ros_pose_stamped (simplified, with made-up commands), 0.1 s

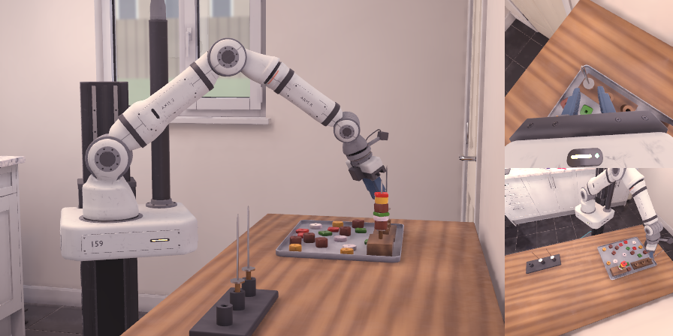R 128 732 108, -10 48 -87, 98 19 0, 33. Base. Camera 1973 -102 432, -96 25 -12, 25 97 0
pose: {position: {x: 0.1283, y: 0.7323, z: 0.1076}, orientation: {x: -0.614, y: -0.747, z: -0.161, w: 0.197}}
gripper: {position: 0.0326}
base: {forward: 0.0000, left: 0.0000, turn_left: 0.000}

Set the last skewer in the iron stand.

pose: {position: {x: 0.1250, y: 0.7518, z: 0.0974}, orientation: {x: -0.614, y: -0.747, z: -0.162, w: 0.197}}
gripper: {position: 0.0221}
base: {forward: 0.0003, left: 0.0000, turn_left: 0.000}
